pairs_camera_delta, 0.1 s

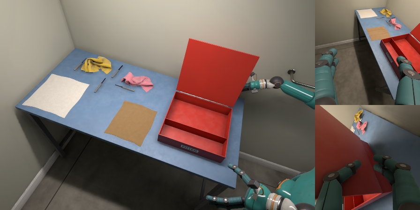R 472 -104 1218, -92 11 38, 39 11 92, 27, tips 0 -23 146, 12 21 147, -12 21 146. L 220 265 665, -68 -10 73, 63 -59 51, 126, tips 0 75 145, 12 -74 147, -12 -74 147. Base. Camera 1053, 7 -60 -79

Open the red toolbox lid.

R: position x=+13 y=+13 z=+3 rotation rx=-0.9 ry=+2.5 rz=-3.3 grip=+1 thumb thumb_x=+0 thumb_y=+0 thumb_z=+0 index index_x=+0 index_y=+1 index_z=-1 middle middle_x=+0 middle_y=+0 middle_z=+0 | L: position x=+2 y=+0 z=-2 rotation rx=+0.1 ry=-0.1 rz=+0.1 | base forward=+0 left=+0 turn_left=+0.0
